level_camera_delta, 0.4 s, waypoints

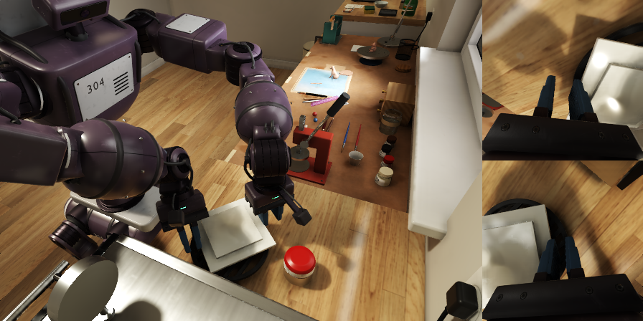R -132 529 348, 19 85 -49, -92 -2 -40, 13. L 39 535 422, 2 100 1, -91 2 -40, 24. Camera 585, -3 66 75, 100 5 0

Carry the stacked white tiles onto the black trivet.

R501498491501507497503 L493498478498507501503
